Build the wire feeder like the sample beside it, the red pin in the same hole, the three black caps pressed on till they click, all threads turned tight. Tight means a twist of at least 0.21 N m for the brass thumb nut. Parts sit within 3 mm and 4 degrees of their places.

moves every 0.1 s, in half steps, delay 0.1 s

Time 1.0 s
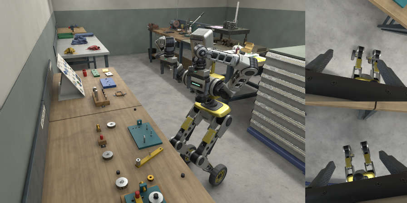C526 R524615578500600500439500579110e516576648 L558615514500600500438500579110e627582521

hold
R500496500 L500496500
R500486500e500486500 L500486500e500488500
R500474500e500472500 L500474500e500472500
R500462500e500460500 L500462500e500460500
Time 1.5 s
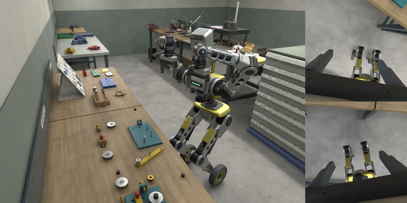C526 R524613578500600500439500579110e516575648 L558612514500600500438500579110e627581521

R500454500e500458500 L500454500e499456502
R500446500e503456499 L500446500e497456501
R500450500e501458498 L500452500e497458501
R500456500e500458500 L500458500e500458500
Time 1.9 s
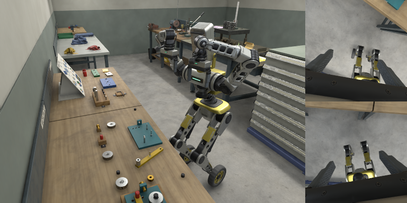C526 R524602578500600500439500579110e516566648 L558602514500600500438500579110e626572521

R500460500e500458500 L500460500e500458500
R500460500e500458500 L500458500e500458500
R500460500e500458500 L500458500e500458500
R500458500e500458500 L500458500e500458500
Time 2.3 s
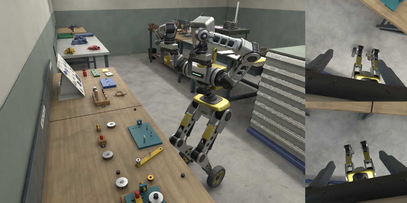C526 R524593578500600500439500579110e516557648 L558593514500600500438500579110e626563521

R500460500e500458500 L500460500e500458500
R500458500e500458500 L500458500e500458500
R500460500e500458500 L500460500e500458500
R500460500e500458500 L500460500e500458500
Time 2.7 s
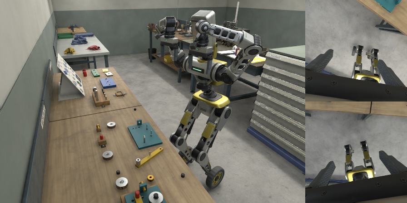C526 R524584578500600500439500579110e516548648 L558584514500600500438500579110e626554521

R500460500e500458500 L500460500e501460498
R500464500e497460501 L500464500e501460496
R500476500e497464503 L500476500e503466497
R500490500
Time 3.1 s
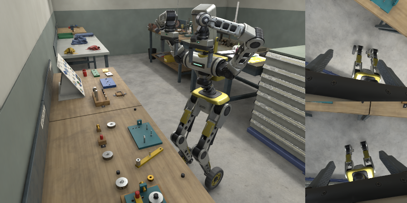C526 R524576578500600500439500579110e516538648 L558576514500600500438500579110e627544521

hold
hold
hold
hold
L500498500
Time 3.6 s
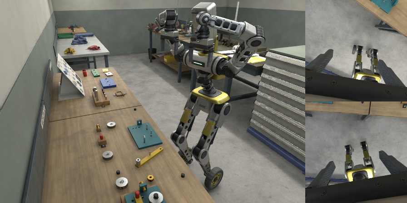C526 R524576578500600500439500579110e516537648 L558576514500600500438500579110e627543521

B500500505
B500500515
B500500527
L503500499 B500500538
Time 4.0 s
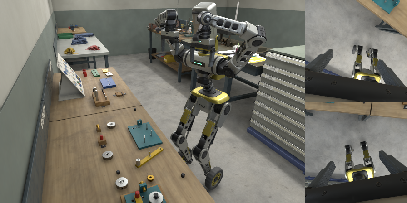C526 R526576575500600500435500576110e515537645 L563576513500600500435500576110e631543522

L503500499 B500500547
B500500557
R501500498 B500500565
L503500499 B500500571
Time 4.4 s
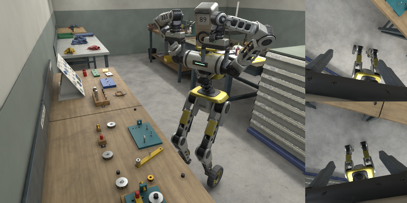C526 R532576565500600500426500567110e513537635 L578576509500600500426500567110e642543526

B500500576
B500500579
R502498501 B500500581
B500500580
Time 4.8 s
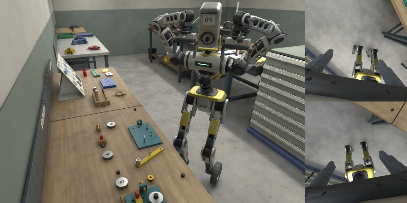C526 R547576552500600500413500548110e511537616 L604576507500600500412500548110e662543538

B500500578
B500500574
B500500569
B500500562
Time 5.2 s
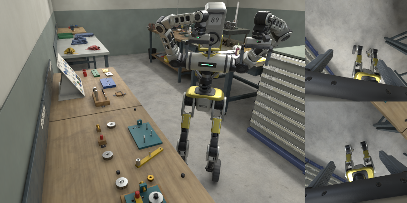C526 R565576541500600500403500525110e516537591 L632576512500600500403500525110e682543559

B500500554
B500500544
R498500499 L498500499 B500500534
B500500523
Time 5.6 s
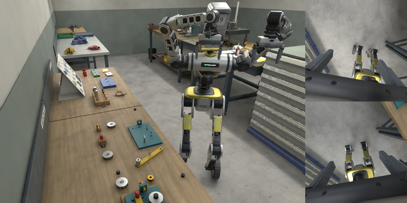C526 R576576538500600500401500513110e520537582 L645576517500600500401500512110e688543569

R497500501 B500500511
R497500501 L496500499 B504500502
B513500499
L499500497 B526500500
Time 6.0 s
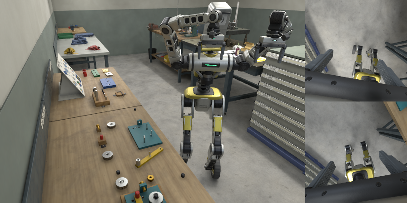C526 R578576536500600500400500510110e521537579 L647576518500600500400500509110e690543572

B538500501
B548500500
B556500500
B562500500
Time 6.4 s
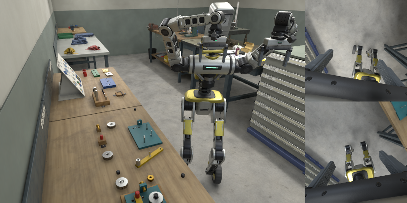C526 R576576519500600500400500510110e520537564 L646576500500600500400500509110e689543557

B565500501
B567500500
B566500500
B562500500
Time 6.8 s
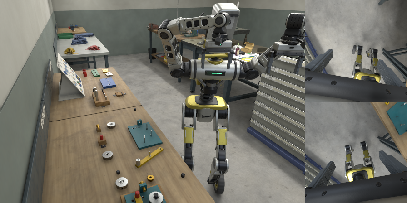C526 R573576488500600500400500510110e517537530 L643576469500600500400500509110e685543523

B556500500
B548500500
B538500500
B527500500
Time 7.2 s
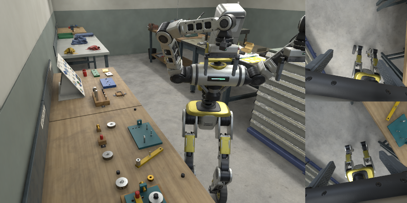C526 R571576468500600500400500510110e515537513 L641576449500600500400500509110e684543506

B515500500
B506500499
B502500492
B505500482
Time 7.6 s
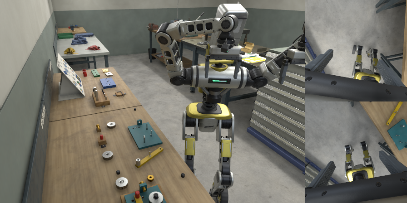C526 R570576463500600500400500510110e514537505 L640576444500600500400500510110e683543498

B509500472
R497502497 L497502497 B513500462
B516499453
L498500499 B519499445
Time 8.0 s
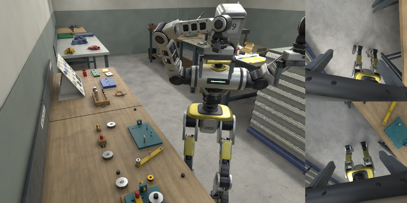C526 R561576461500600500402500521110e509537509 L628576434500600500402500521110e676543483

B521499438
L499500497 B523499431
B525498426
R497500501 B526498422
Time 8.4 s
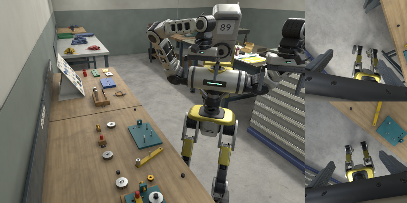C526 R545576459500600500407500537110e504537514 L607576421500600500407500537110e665543465

L497500501 B527498420
B527498418
B527498418
B526498419
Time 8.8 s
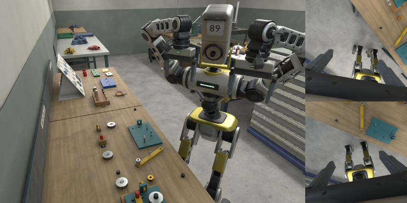C526 R520576462500600500420500561110e495537528 L570576409500600500420500560110e634543433

B526498421
B525498424
B523498429
B521499436
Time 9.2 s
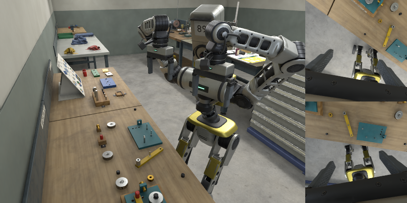C526 R503576469500600500434500575110e491537537 L541576407500600500434500575110e613543419

B519499443
B517499450
R501500498 B514499459
B510500469
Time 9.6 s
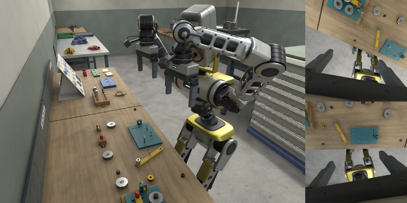C526 R490576476500600500447500585110e490537546 L518576409500600500447500585110e589543409

L503500499 B507500478
B504500488
L503500499
hold
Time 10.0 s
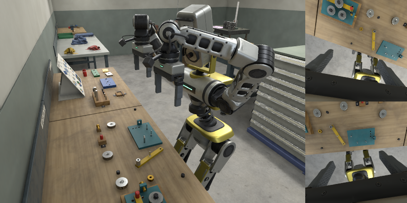C526 R486576479500600500452500588110e490537550 L510576411500600500452500588110e578543406

hold
hold
hold
hold
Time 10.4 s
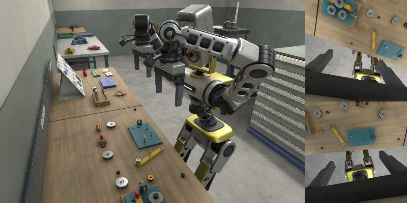C526 R486576479500600500452500588110e490537550 L510576411500600500452500588110e579543406

hold
R491512501 L496516505500498500500e497508490
R479528499500500500460 L490534511500496500460e491520478
R462550500500500500460 L481562519500494500460e482534464
R449568502500500500460 L476584526500492500460e476542460
